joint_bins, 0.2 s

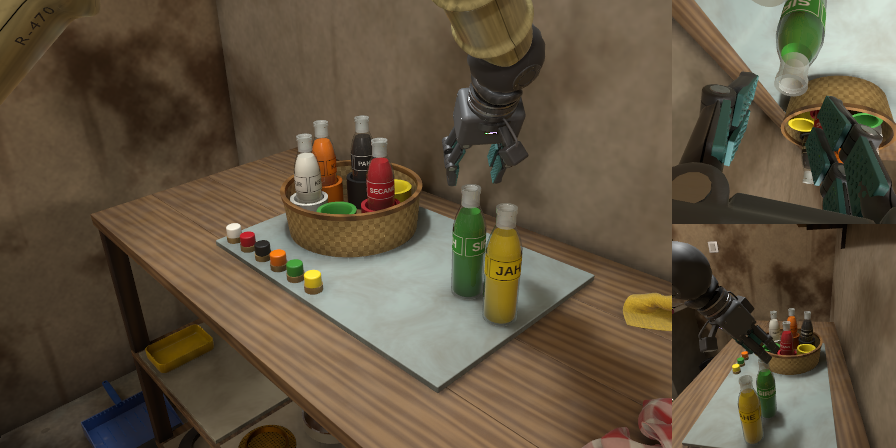R joints 142 26 9 95 8 -27 -65, 875 -280 242, 41 41 -82, -71 71 0, 54. Torso joints 589. Camera 141 -732 581, 62 64 -45, 69 -72 -6

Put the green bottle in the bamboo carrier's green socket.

122 128 130 126 128 131 127 122 128
